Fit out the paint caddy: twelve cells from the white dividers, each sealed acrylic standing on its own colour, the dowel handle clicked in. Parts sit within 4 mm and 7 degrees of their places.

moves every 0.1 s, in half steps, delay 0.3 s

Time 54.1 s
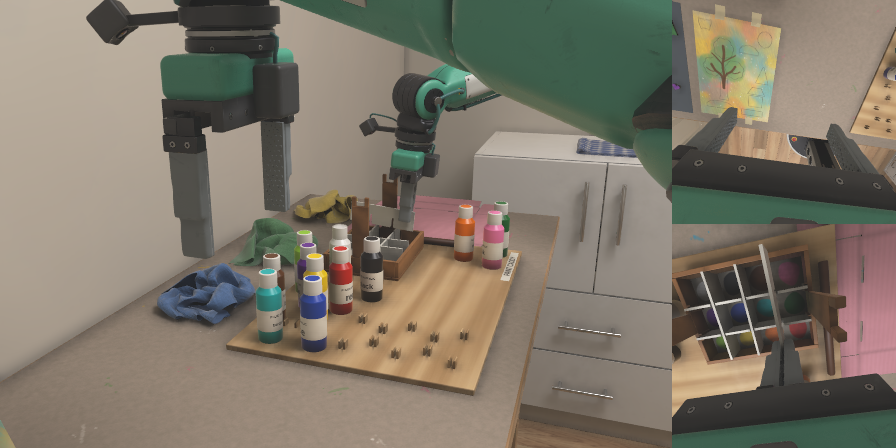C518 R531589527491600504536500593002e619517566 L483541367501600501537499593110e542508297

R503510500
R503510500
R503510500
R504508499
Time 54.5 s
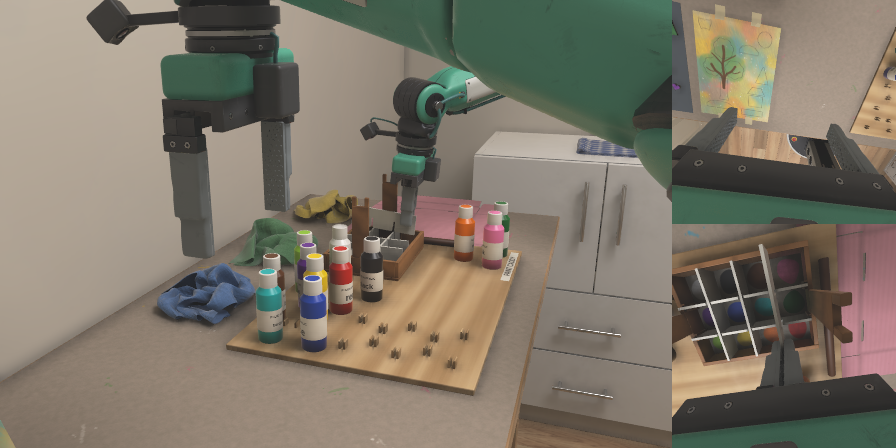C518 R532591527492600505536499593002e619517566 L483541367501600501537499593110e542508297

R506506498
R504506499499500498500
R503510500
R502510499498500497500
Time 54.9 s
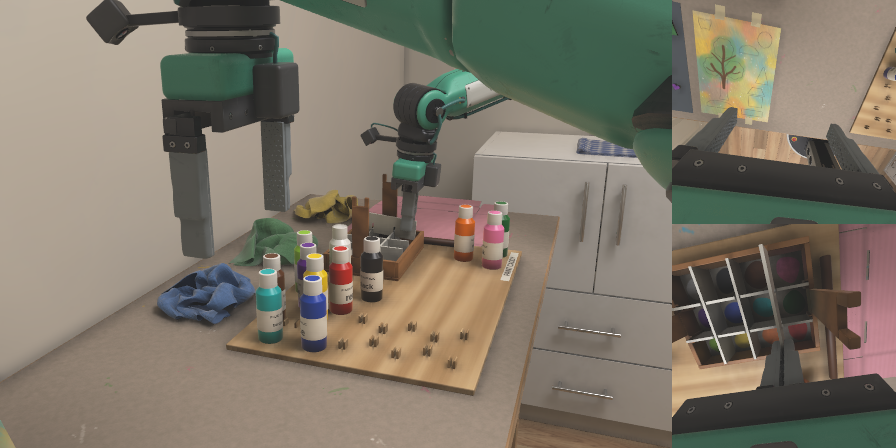C518 R532593527492600504536499593002e619518566 L483541367501600501537499593110e542508297

R500510500499500496500
R500508500498500494500
R500508500497500492500
R503510500498500494500
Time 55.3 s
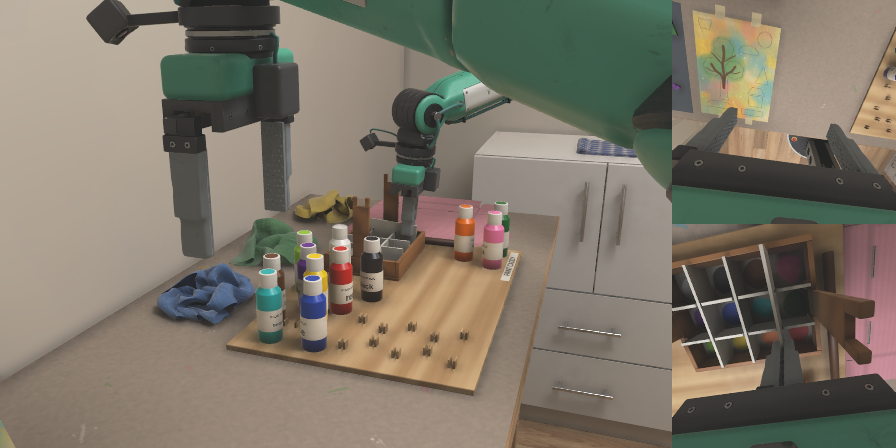C518 R532595527494600503536499593002e618519566 L483541367501600501537499593110e542508297

R503510500498500497500
R503510500498500497500
R503508500
hold
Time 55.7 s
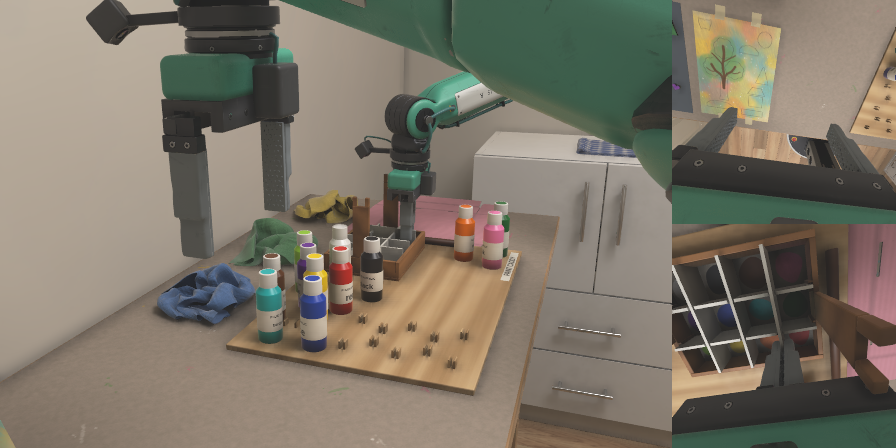C518 R532598527499600502536499593002e615520566 L483541367501600501537499593110e542508297

R502498499
hold
hold
R503498500500500500516
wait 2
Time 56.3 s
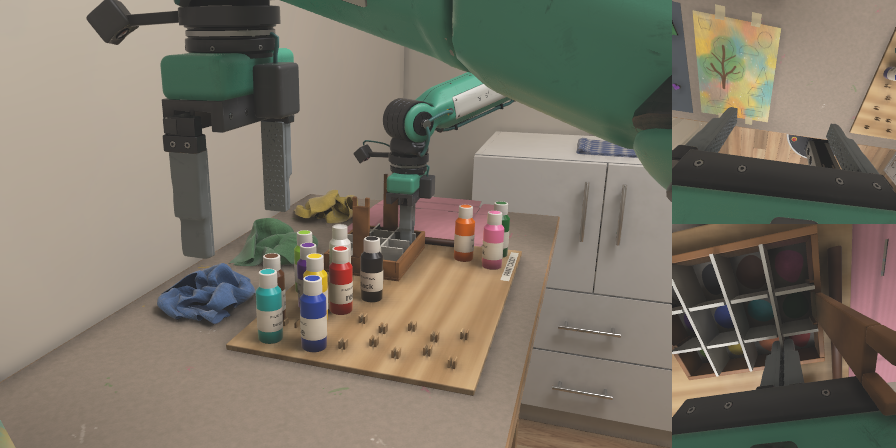C518 R532599527500600501536499593002e614521566 L483541367501600501537499593110e542508297

R500500500
R500490500
R502470499
R503450500500498500500
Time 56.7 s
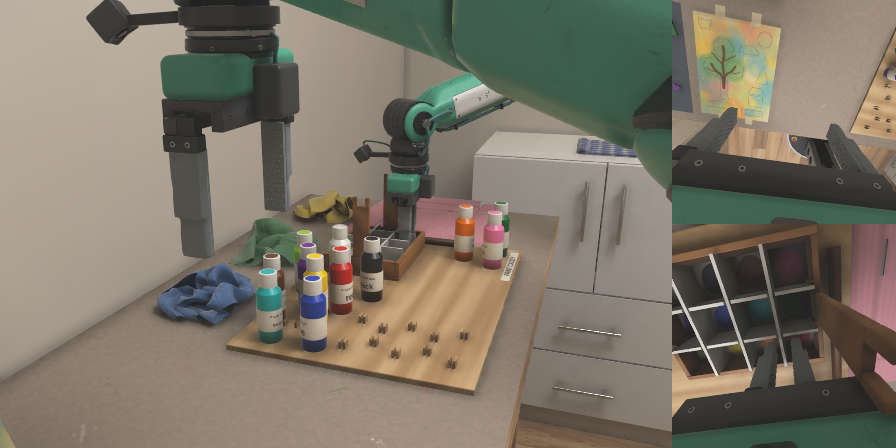C518 R532599527500600501536499593018e615521566 L483541367501600501537499593110e542508297

R503438500500492500500e507476492
R500434500500484500500e504474489
R496440495500474500500
R494448492500466500500
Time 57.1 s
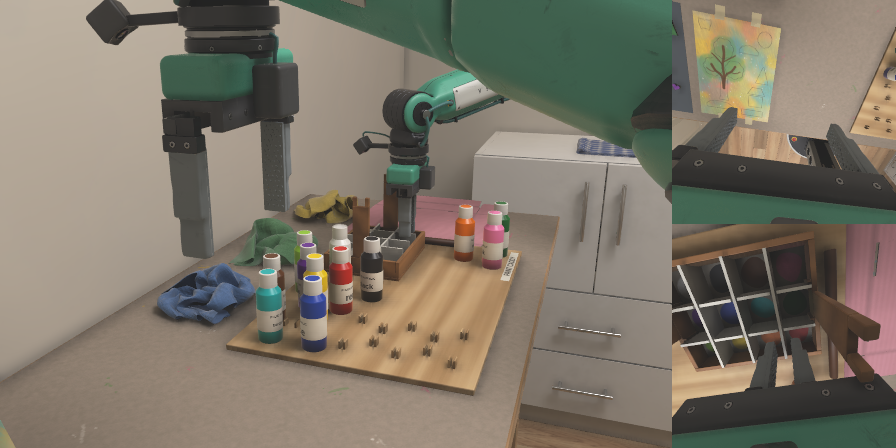C518 R532593527500600501536499593018e616519566 L483541367501600501537499593110e542508297

R490452487500464500500
R487454483500464500500
R482460476500464500500
R476466473500462500500
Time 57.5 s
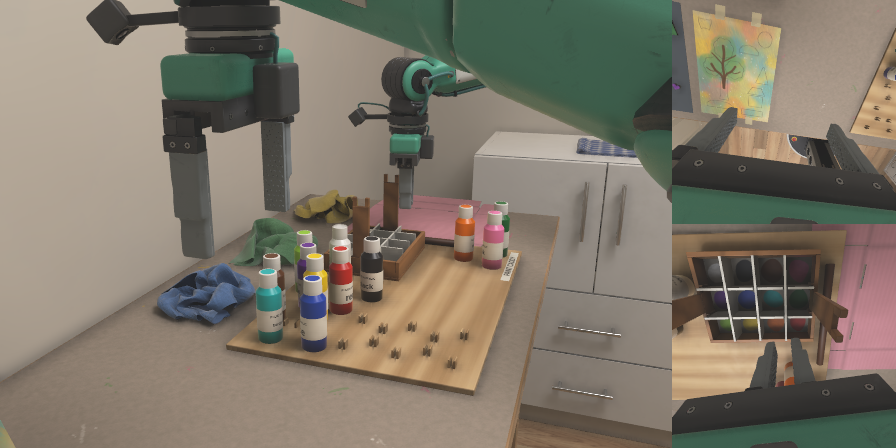C518 R531581526500600501518499598018e617515564 L483541367501600501537499593110e542508297

R473472468500462500500
R471476466500464500500
R470482465498464501500e460490475
R469486463498464501500
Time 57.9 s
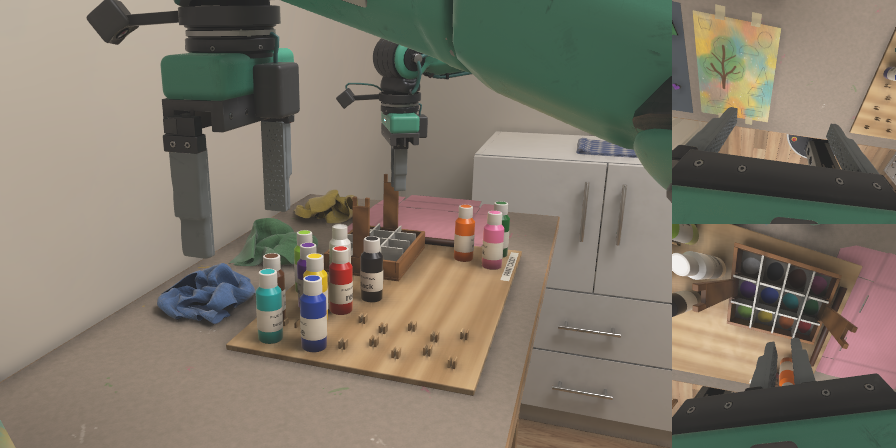C518 R527572521500600501490499599018e612512561 L483541367501600501537499593110e542508297

R469488463500464500500
R469492463500464500500
R469494463500464500500
R469496463500464500500
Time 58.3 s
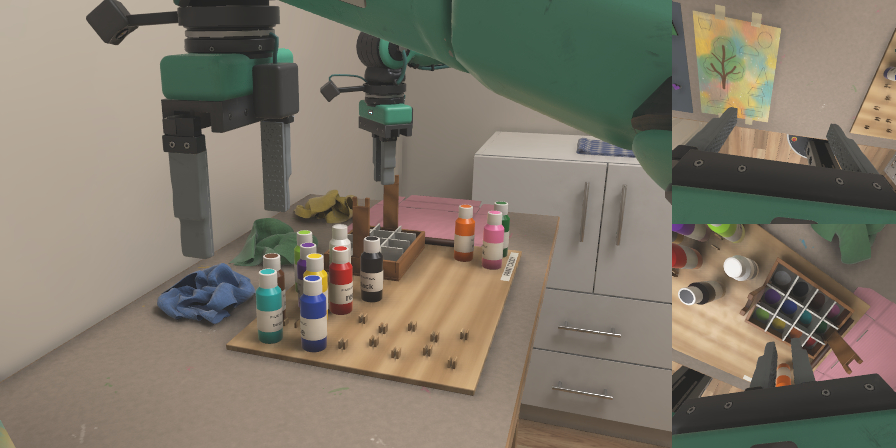C518 R520568513500600500462500593018e604510556 L483541367501600501537499593110e542508297

R468498462498462501500
R469502463498462501500
R469506463500464500500
R473516468500464500500
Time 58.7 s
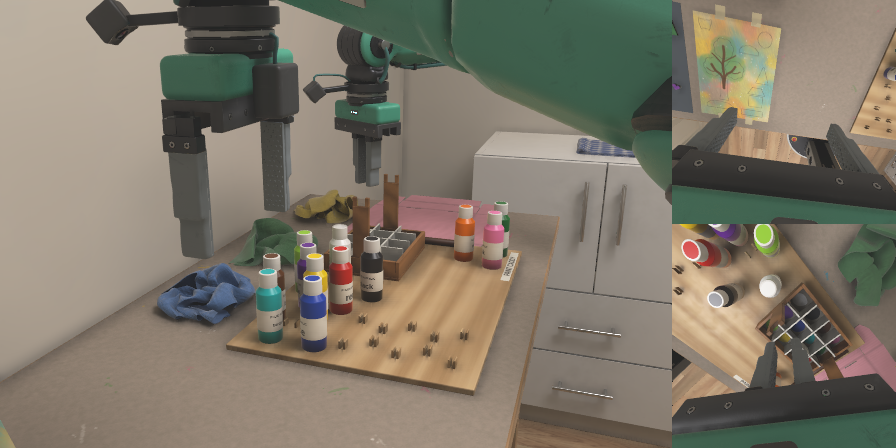C518 R512567505501600501438500579018e594511550 L483541367501600501537499593110e542508297

R476528473500464503500
R485536481500466503500e474520490
R493540491500468500500e481520495
R499532496500474500500e487520500
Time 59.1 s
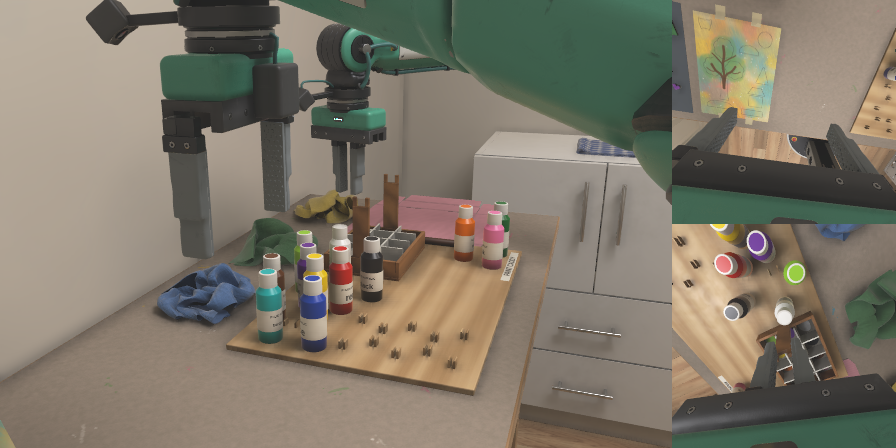C518 R505569496501600500418501558018e586514545 L483542367501600501537499593110e542508297

R502514499e496512501
Re497504500
R504498502
hold
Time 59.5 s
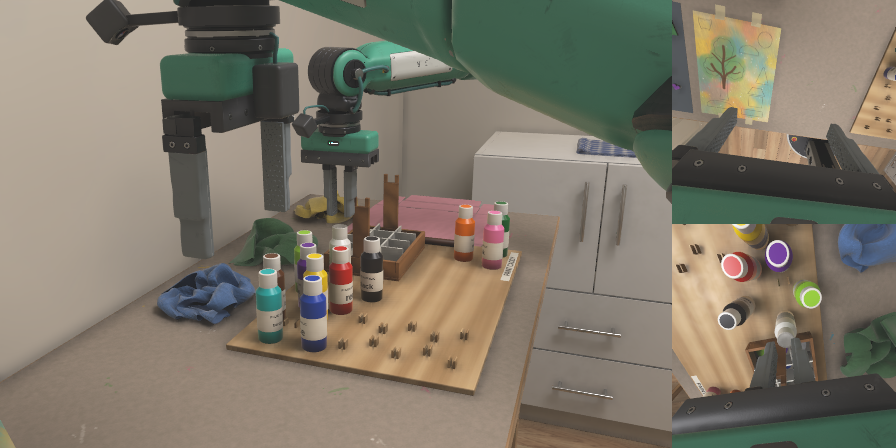C518 R502577493500600500407500537018e582518544 L483542367501600501537499593110e542508297

hold
hold
R502500503
hold
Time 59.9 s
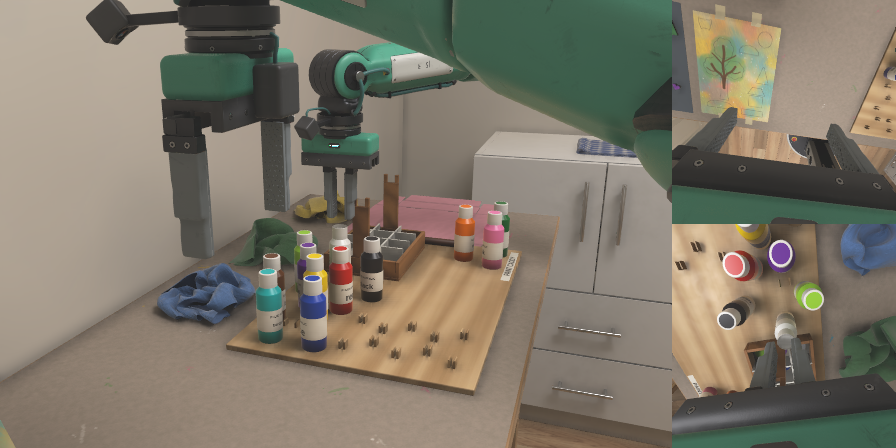C518 R503577494500600500407500536018e582518544 L483541367501600501537499593110e542508297

hold
hold
R501514502500500500518
R500530503
R502534503
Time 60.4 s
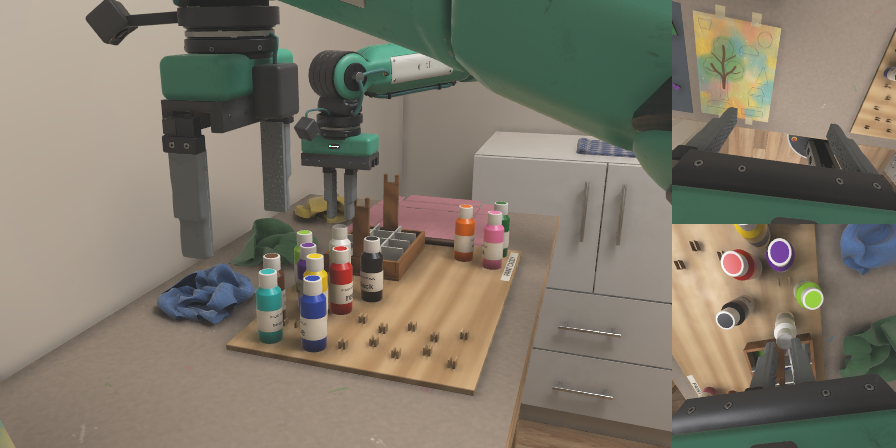C518 R502577494500600500407500536018e582518544 L483542367501600501537499593110e542508297

R502526503
R503514500
hold
hold
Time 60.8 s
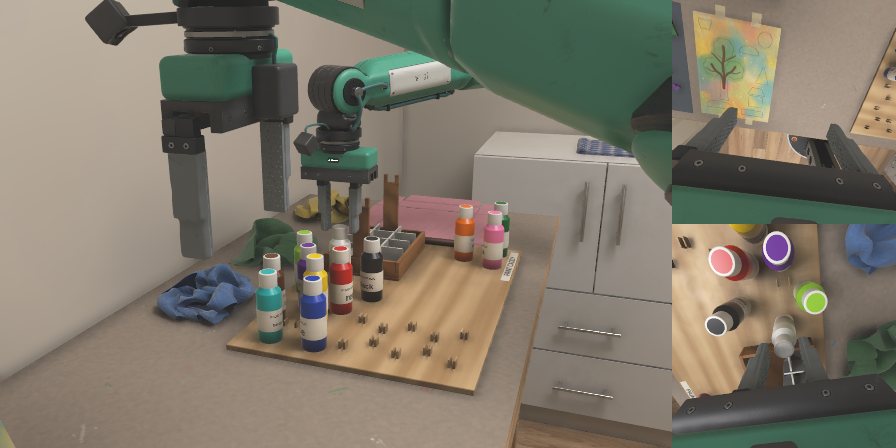C518 R502584494500600500407500536036e581521545 L483542367501600501537499593110e542508297

hold
R503498500500500500481
hold
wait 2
R501486502
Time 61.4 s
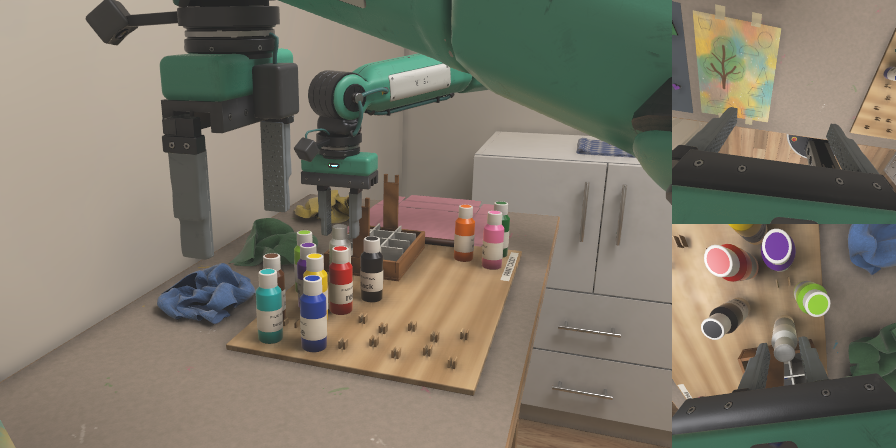C518 R502585494500600500407500536036e581522545 L483541367501600501537499593110e542508297

R501464502498500501491
R503434500
R504408502500500500500e508462484
R502392503e507452477
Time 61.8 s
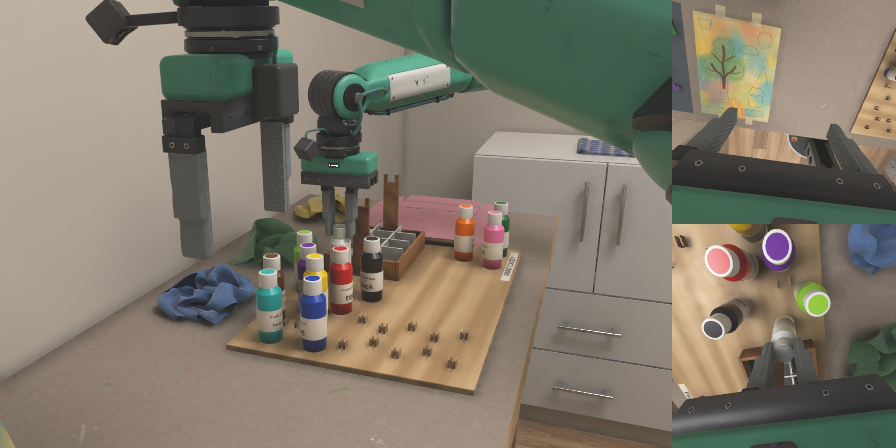C518 R502584494500600500407500536023e581521545 L483542367501600501537499593110e542508297

R502386503
R503398513
R504416528
R504446550
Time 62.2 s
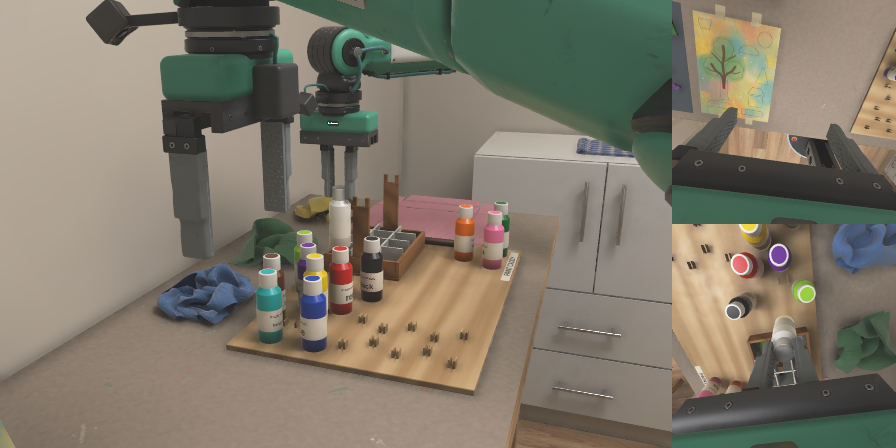C518 R502566494500600500407500536023e583513543 L483541367501600501537499593110e542508297

R504480573
R504514570
R504538548503500500500
R503560520e502522516
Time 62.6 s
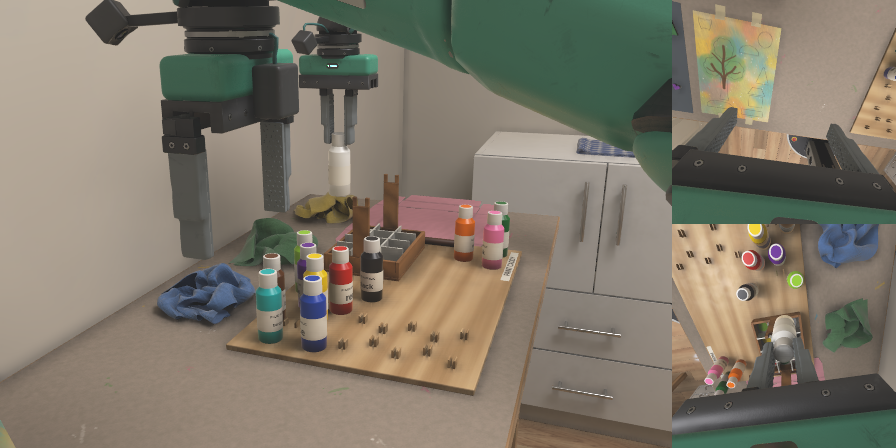C518 R502548500500600500407500536023e586508541 L483542367501600501537499593110e542508297

R504586505e498530517
R503588500e493536518
R503572500e493532513
R503544500e495520506
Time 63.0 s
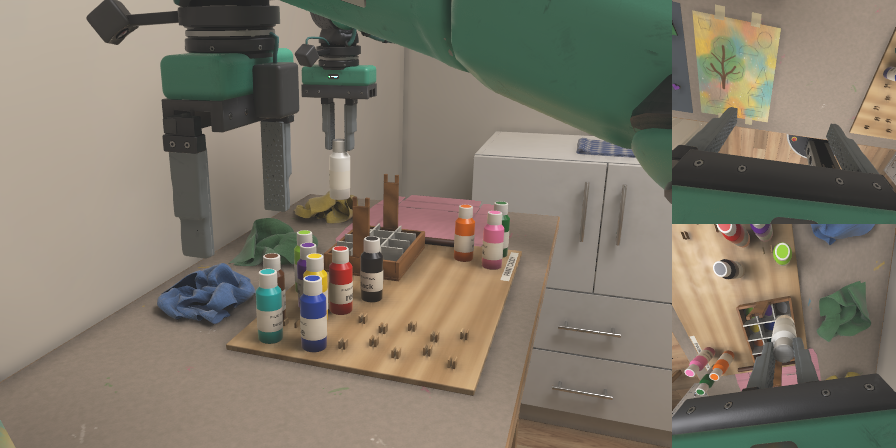C518 R502555511500600501407500536023e589512547 L483541367501600501537499593110e542508297

R503518500
R503500500
hold
hold
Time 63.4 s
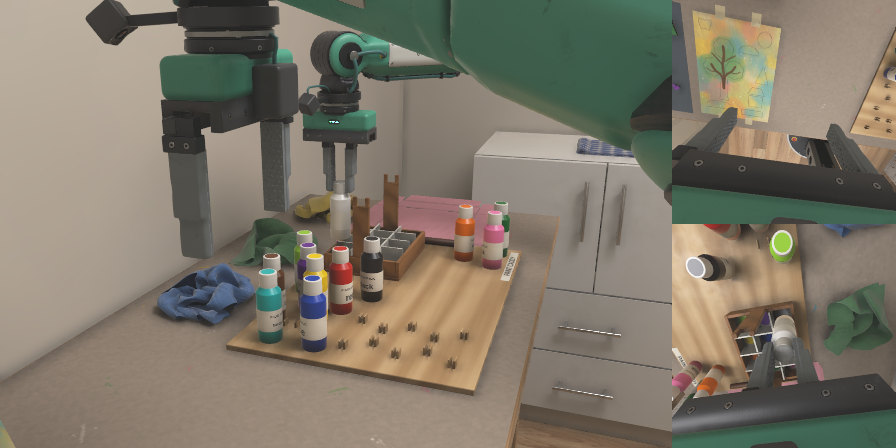C518 R502571511500600501407500536023e588518550 L483542367501600501537499593110e542508297

hold
R504504499
R508514497497500500500
R509532498
R506546501
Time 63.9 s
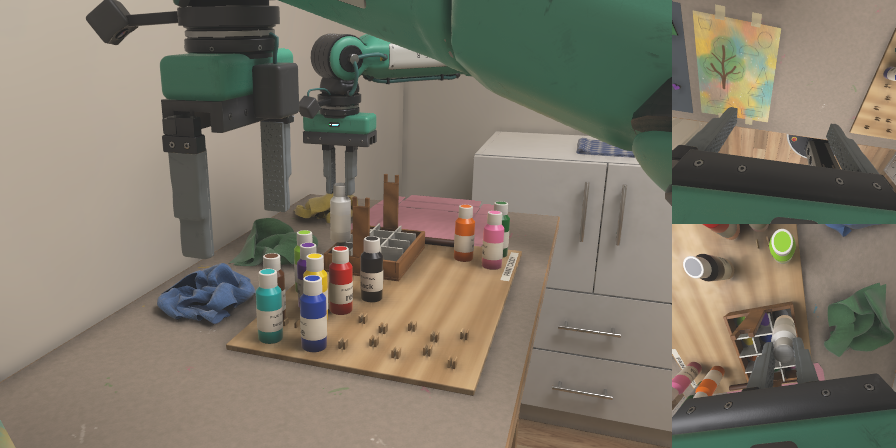C518 R503572511500600501407500536023e588518550 L483541367501600501537499593110e542508297

R503544500
R503532500
R503516500
R503504500
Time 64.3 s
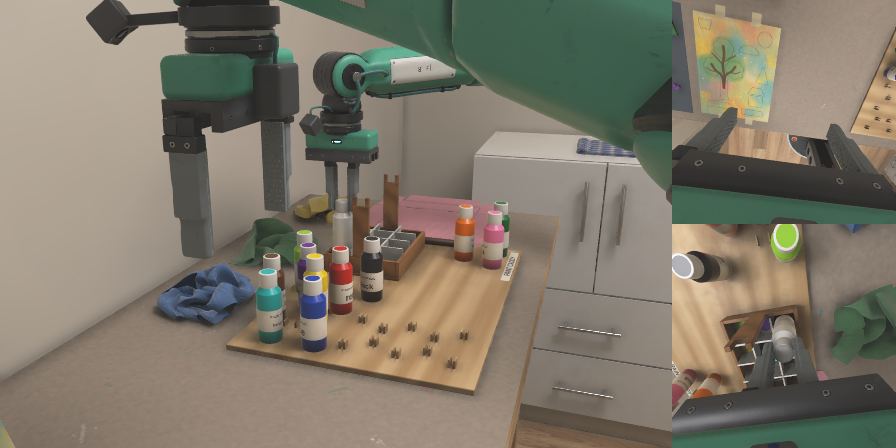C518 R503580511500600500407500536023e588521552 L483541367501600501537499593110e542508297

hold
hold
R503498500500500500510
R503498500500500500508
hold
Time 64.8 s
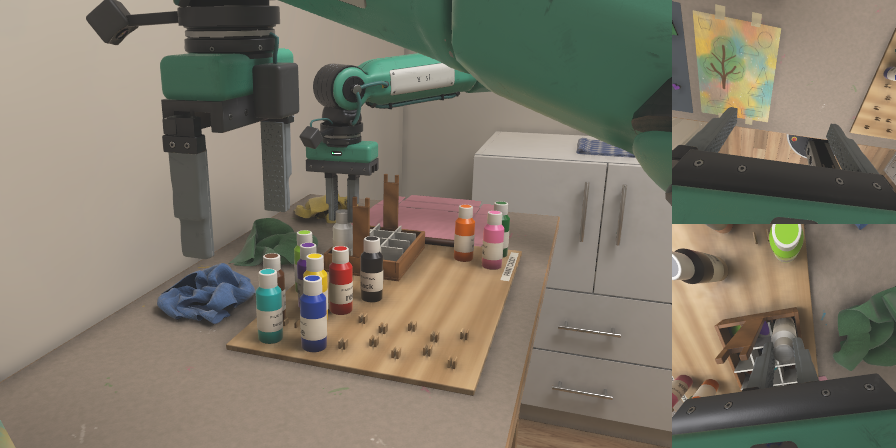C518 R503583510500600500407500536023e588524552 L483541367501600501537499593110e542508297

hold
R501488502
R501472502
R506462501
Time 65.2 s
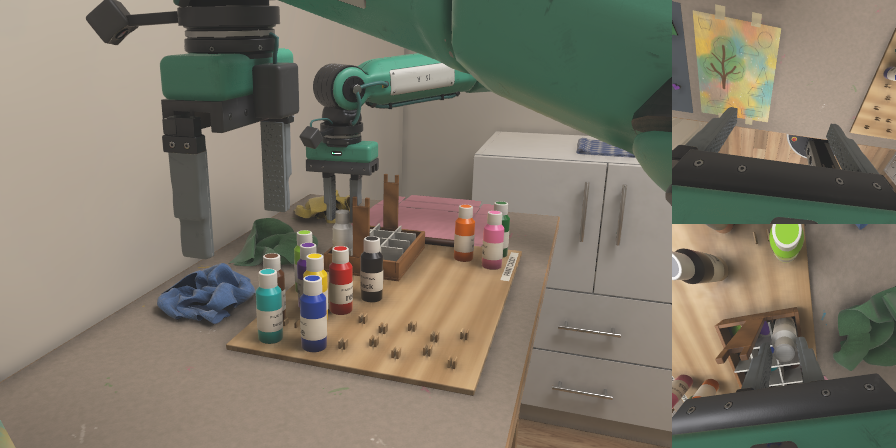C518 R503583510500600500407500536031e588524552 L483541367501600501537499593110e542508297

R511466501
R529476505
R553488510e538488523
R575496515
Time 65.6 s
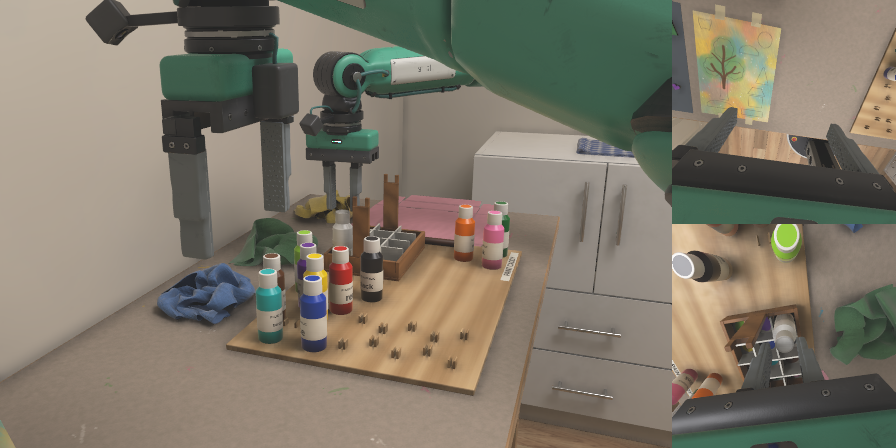C518 R504578511500600500407500536031e588522552 L483542367501600501537499593110e542508297

R592498517
R600500518
R603498519
R602498520500500500500e585508538
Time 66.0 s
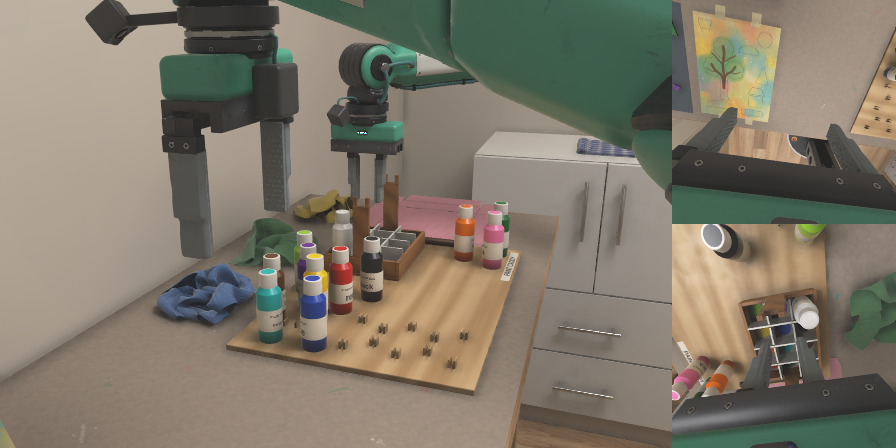C518 R516576513500600500407500536031e597519557 L483541367501600501537499593110e542508297

R602498520e587510534
R599498517e583516529
R592500517e578520526
R571502513
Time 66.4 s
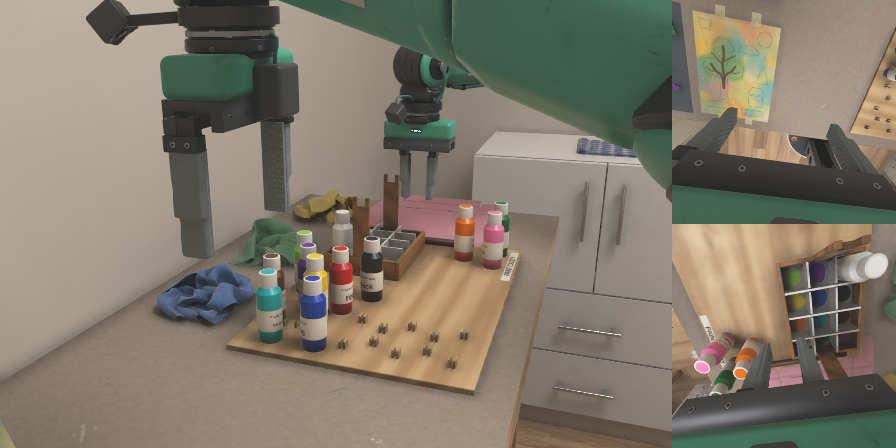C518 R538576517499600500407499536031e616521566 L483541367501600501537499593110e542508297

R543508507
R520508502
R507504502
R503500500
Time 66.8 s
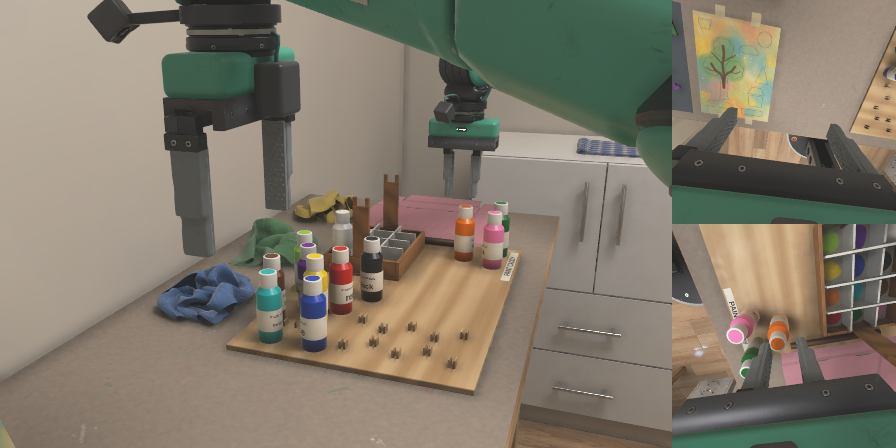C518 R555576520499600500407499536031e633525572 L484541367501600501537499593110e542508297

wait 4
R502498499
hold
R502498499
hold
hold
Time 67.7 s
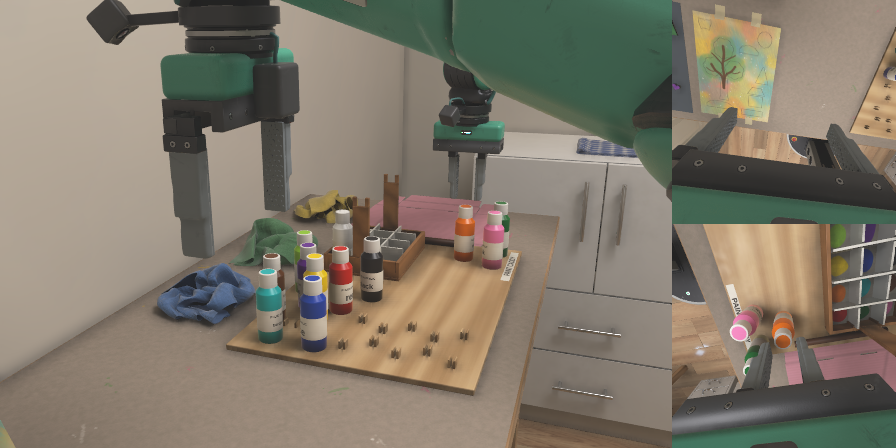C518 R557577521500600500407500536031e635526573 L483541367501600501537499593110e542508297

R503514500500502500505
R504530499
R504534499
R502528499
R502516499
hold
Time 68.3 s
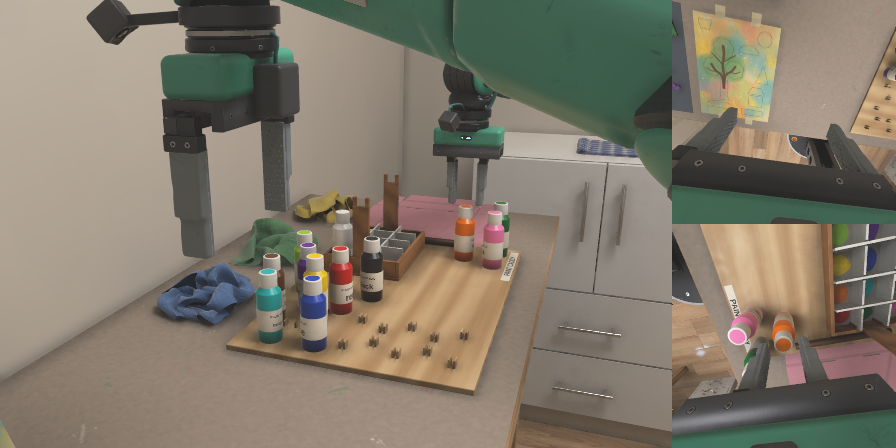C518 R557580521500600500407500537036e634527573 L483541367501600501537499593110e542508297

hold
R503498500
hold
hold
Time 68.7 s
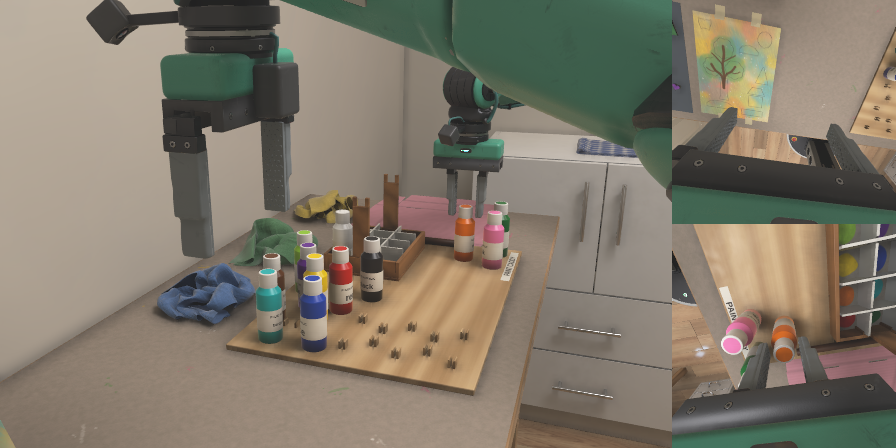C518 R557585520500600500407500537036e634529574 L483541367501600501537499593110e542508297

R502498499498500501482
hold
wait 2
R500486500500500500491
R496464501
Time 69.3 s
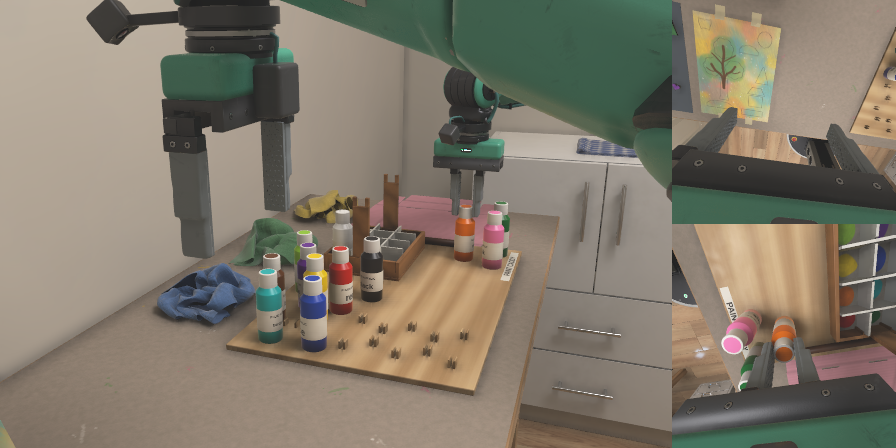C518 R557584520500600499407500537023e635529574 L483541367501600501537499593110e542508297

R471446502e476468486
R437438503
R410448504503500500500
R397470504
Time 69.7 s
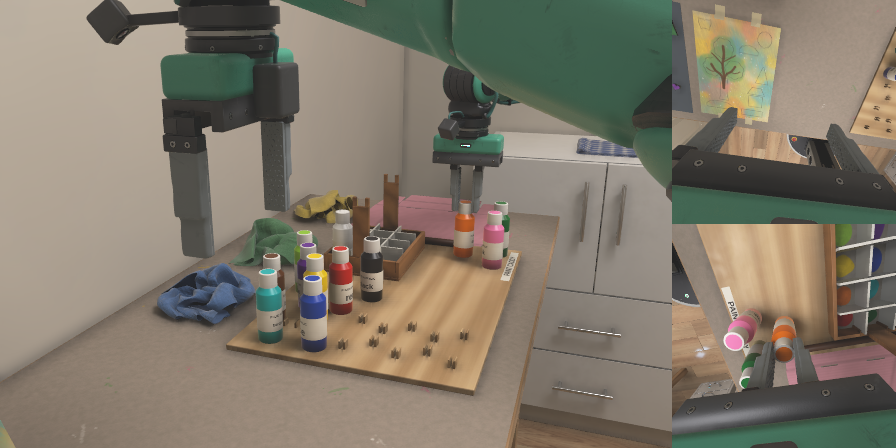C518 R556581521500600499407500537023e634528573 L483541367501600501537499593110e542508297

R412490505
R442502504e452492481
R474506502
R493502501
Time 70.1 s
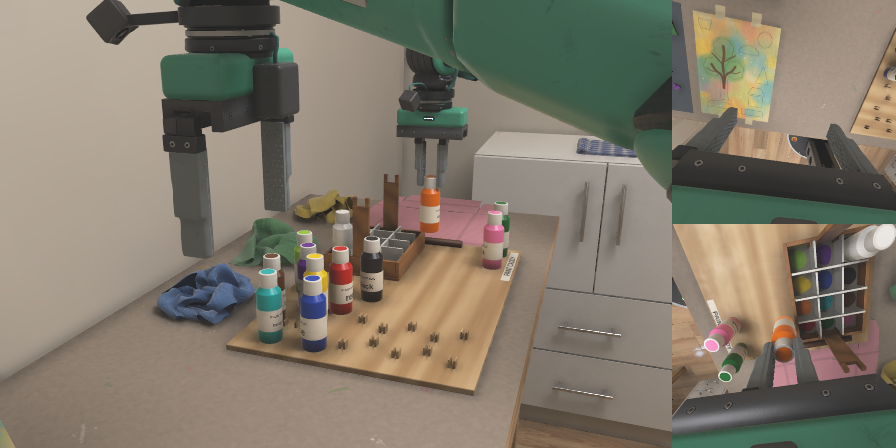C518 R538571521501600500407501537023e620521568 L483541367501600501537499593110e542508297

hold
hold
R503506500
R502514499
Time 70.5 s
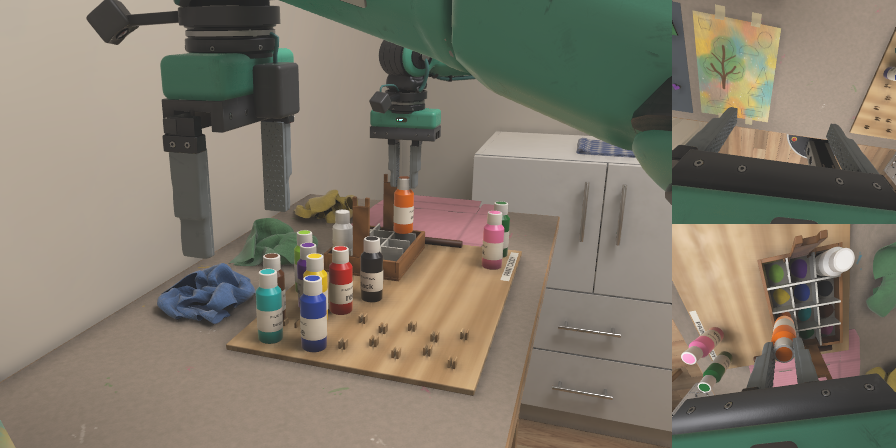C518 R530572522500600500407500537023e614520565 L483541367501600501537499593110e542508297

R502530499
R503544500
R501544502
R502534499
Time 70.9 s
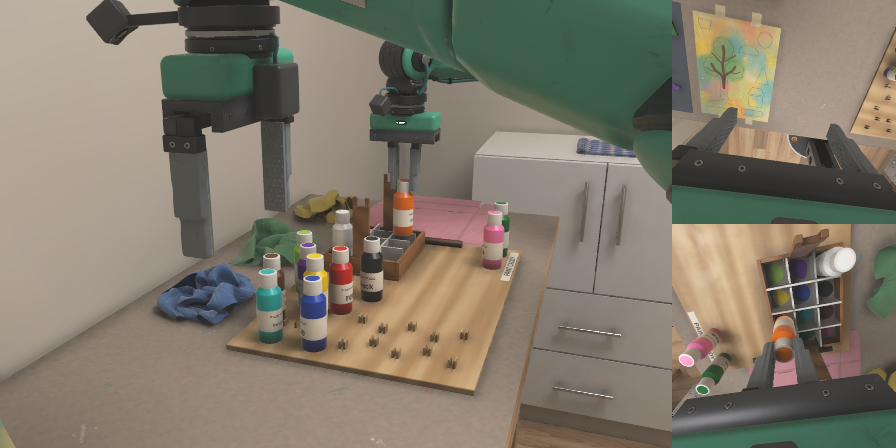C518 R530573522500600500407500537023e613521565 L483541367501600501537499593110e542508297

R503518500
hold
hold
hold
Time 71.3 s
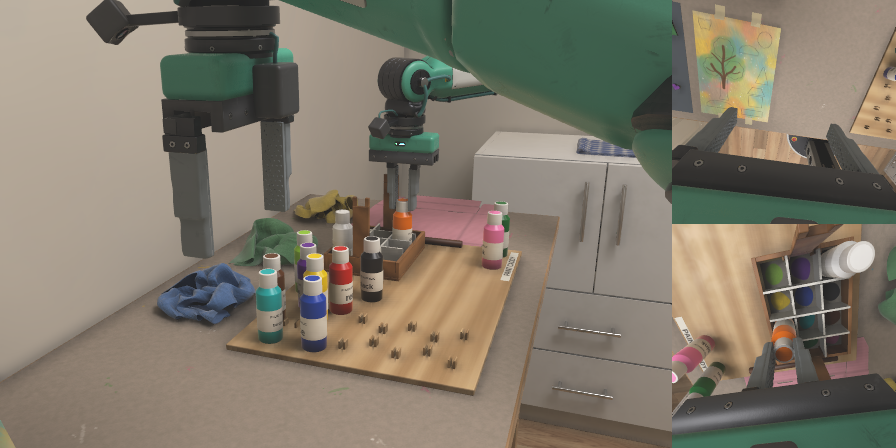C518 R530583522500600500407500537023e612524567 L483541367501600501537499593110e542508297

R502498499500500500510
R502498499500500500508
hold
hold
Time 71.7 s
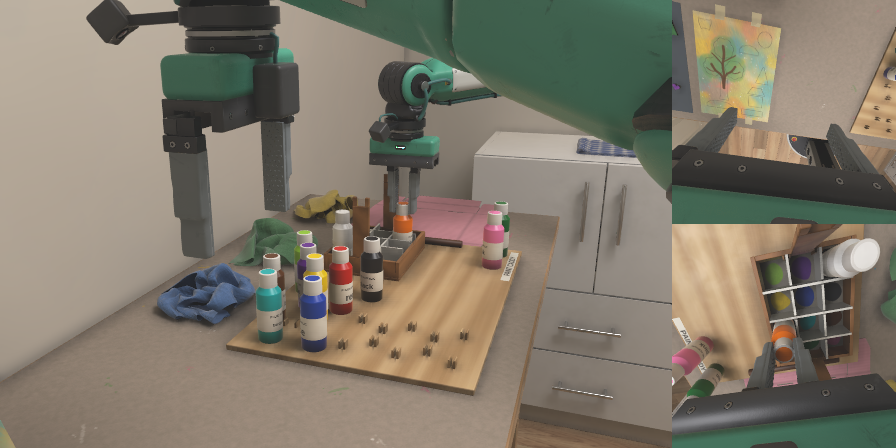C518 R530583522500600500407500537023e613525567 L483541367501600501537499593110e542508297

R503488500
R503468500
R500448497e498476491
R499434493e496468485
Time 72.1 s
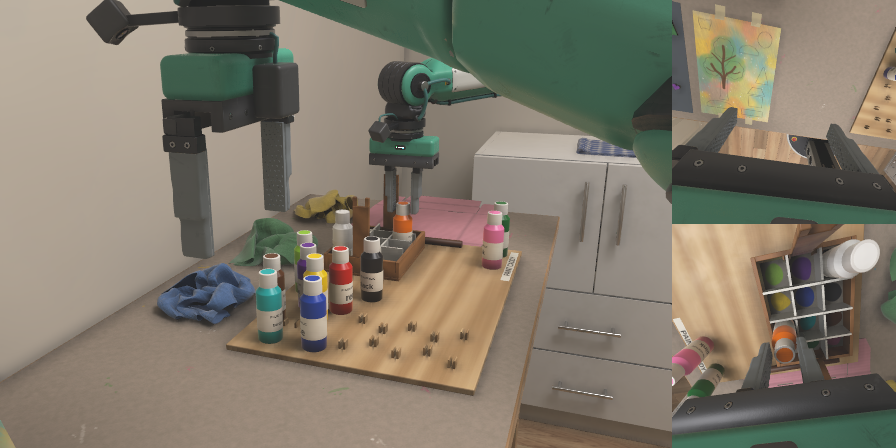C518 R530583522500600500407500537031e612525567 L483541367501600501537499593110e542508297

R492444473
R481466443
R472486418
R468496406e432478454
